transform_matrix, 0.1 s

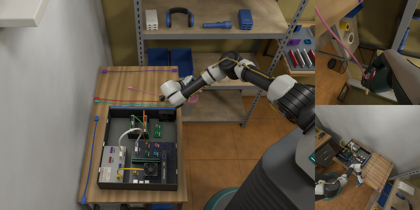R -13 -650 115, -66 49 -57, -59 -81 -2, 1, tips 14 36 125, 16 58 126, 7 45 64, -10 42 57, -22 42 52. Base. Camera 665 -10 1215, -33 -50 -81, -83 55 0
matrix: 0.474 -0.587 -0.656 -0.013 -0.325 -0.809 0.489 -0.650 -0.818 -0.018 -0.575 0.115; gripper: 0.001; thumb: 0.014 0.036 0.125; index: 0.016 0.058 0.126; middle: 0.007 0.045 0.064; ring: -0.010 0.042 0.057; little: -0.022 0.042 0.052
base: 0.000 0.000 0.000

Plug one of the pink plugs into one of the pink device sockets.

matrix: 0.582 -0.459 -0.672 0.030 -0.263 -0.888 0.378 -0.639 -0.770 -0.043 -0.637 0.106; gripper: 0.000; thumb: 0.015 0.045 0.122; index: 0.017 0.048 0.123; ring: -0.010 0.042 0.058
